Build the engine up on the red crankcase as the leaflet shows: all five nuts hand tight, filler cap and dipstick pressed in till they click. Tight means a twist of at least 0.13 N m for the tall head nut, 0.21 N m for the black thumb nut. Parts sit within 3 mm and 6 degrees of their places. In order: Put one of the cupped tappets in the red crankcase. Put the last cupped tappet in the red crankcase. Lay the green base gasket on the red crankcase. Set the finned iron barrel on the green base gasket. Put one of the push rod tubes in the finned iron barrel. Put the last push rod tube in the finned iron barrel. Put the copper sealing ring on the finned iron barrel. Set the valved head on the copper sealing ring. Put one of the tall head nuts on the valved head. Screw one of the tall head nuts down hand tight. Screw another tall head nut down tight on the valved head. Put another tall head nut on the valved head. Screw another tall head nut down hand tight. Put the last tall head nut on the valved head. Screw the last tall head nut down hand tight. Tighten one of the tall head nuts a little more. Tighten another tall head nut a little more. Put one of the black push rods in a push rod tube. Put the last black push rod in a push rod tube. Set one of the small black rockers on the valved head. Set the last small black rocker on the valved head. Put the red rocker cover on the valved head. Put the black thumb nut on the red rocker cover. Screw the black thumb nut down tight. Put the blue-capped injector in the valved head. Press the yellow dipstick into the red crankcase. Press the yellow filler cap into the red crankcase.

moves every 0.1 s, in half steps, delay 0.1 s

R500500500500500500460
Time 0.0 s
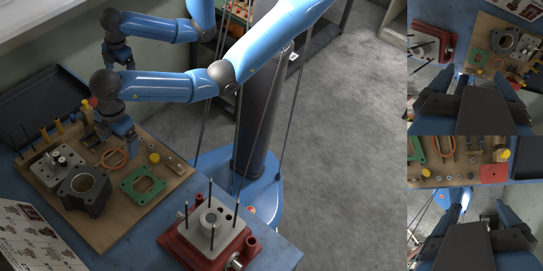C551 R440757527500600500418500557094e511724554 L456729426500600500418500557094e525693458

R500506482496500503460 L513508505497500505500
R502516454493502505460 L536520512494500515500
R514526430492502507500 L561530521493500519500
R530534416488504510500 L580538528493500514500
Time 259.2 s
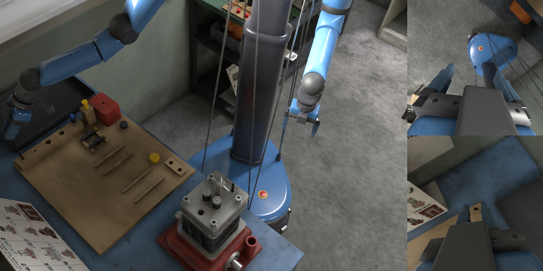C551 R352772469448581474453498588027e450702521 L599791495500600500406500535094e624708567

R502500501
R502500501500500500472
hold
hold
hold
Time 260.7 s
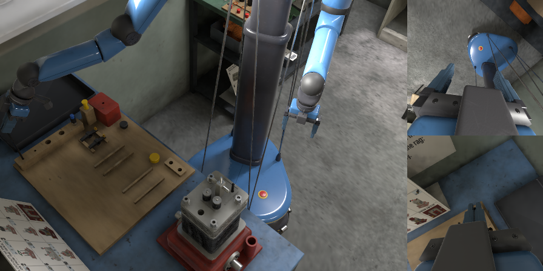C551 R353764469448581474453498588005e452704522 L599791495500600500406500535094e624708567

R575446473500490500500
R590452466500490500500
R597456465500490500500
R597458465500488500500
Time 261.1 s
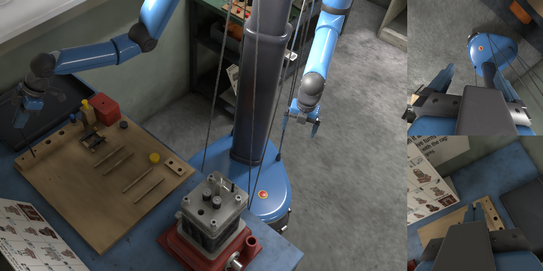C551 R373751462450581470447498585005e467715525 L599791495500600500406500535094e624708567

R596458467500488500500
R596458467501488498500
R597458465499488497500
R598458463498488499500
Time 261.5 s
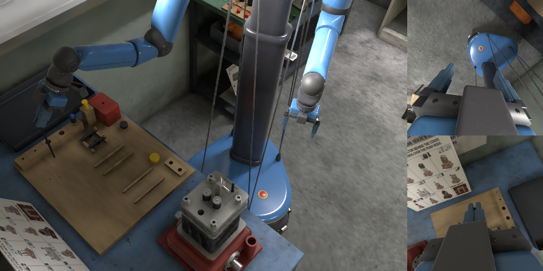C551 R391743456452582467440498580005e475718526 L599791495500600500406500535094e624708567

R597458465500488500500
R597458465501488498500
R597458465501488498500
R597456465500488500500
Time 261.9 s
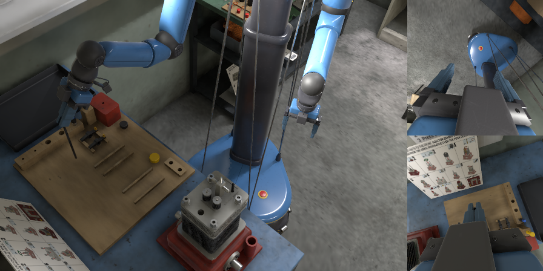C551 R413733449456582463434498575005e483721527 L599791495500600500406500535094e624708567

R599458466500488500500
R600458464501488498500
R597458465501488498500
R598458463498488499500
